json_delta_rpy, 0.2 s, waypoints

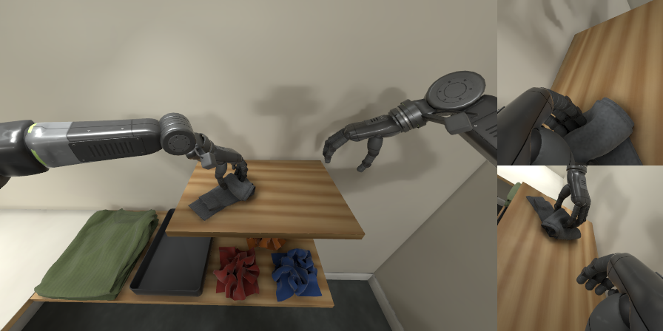R 450 -260 453, 5 13 -99, 34 93 14, 70, tips 14 4 124, 21 89 125, 4 89 126, -13 89 122, -27 89 109. L 468 47 371, 5 -7 -100, -60 80 -8, 45, tips 15 -17 124, 21 -76 126, 4 -77 126, -13 -77 121, -28 -79 109. Base. Head 0 35. Camera 80 -1 707, 81 0 -58, 0 -100 0

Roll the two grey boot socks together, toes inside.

{"right": {"position": {"x": 0.2, "y": -0.3, "z": -0.2}, "thumb": {"thumb_x": 0.0, "thumb_y": -0.1, "thumb_z": 0.0}, "index": {"index_x": 0.0, "index_y": 0.2, "index_z": 0.0}, "middle": {"middle_x": -0.1, "middle_y": 0.2, "middle_z": 0.0}, "ring": {"ring_x": 0.0, "ring_y": 0.2, "ring_z": 0.0}, "little": {"little_x": -0.6, "little_y": 2.4, "little_z": -0.9}}, "left": {"position": {"x": -7.0, "y": 8.0, "z": 0.3}, "rotation": {"roll": 4.8, "pitch": 3.2, "yaw": 2.1}, "grip": 0.46, "thumb": {"thumb_x": 0.1, "thumb_y": -0.1, "thumb_z": 0.0}, "ring": {"ring_x": 0.0, "ring_y": -0.1, "ring_z": 0.0}, "little": {"little_x": 0.1, "little_y": -0.2, "little_z": 0.0}}, "base": {"forward": 0.0, "left": 0.1, "turn_left": 0.0}}
